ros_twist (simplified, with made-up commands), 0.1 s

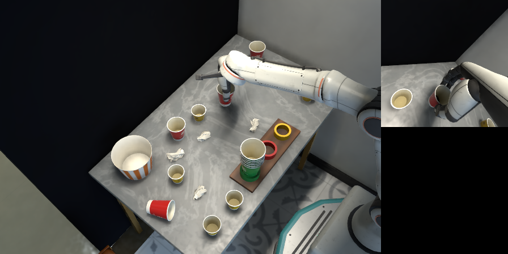R 724 -57 121, 3 0 -100, 66 -75 2, 57, tips 21 25 177, 34 103 178, 9 104 178, -14 58 89, -31 56 80. Base. Camera 178 628 1152, 42 -38 -82, -74 -67 -7

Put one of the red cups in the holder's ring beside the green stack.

twist: {linear: {x: -0.213, y: 0.051, z: 0.019}, angular: {x: -0.02, y: -0.03, z: 0.18}}
gripper: {position: 0.054}
thumb: {thumb_x: 0.000, thumb_y: 0.000, thumb_z: 0.000}
index: {index_x: 0.000, index_y: 0.000, index_z: 0.000}
middle: {middle_x: 0.000, middle_y: 0.000, middle_z: 0.000}
ring: {ring_x: 0.000, ring_y: 0.000, ring_z: 0.000}
little: {little_x: 0.000, little_y: 0.000, little_z: 0.000}
cmd_vel: {linear: {x: 0.000, y: 0.000}, angular: {z: 0.00}}
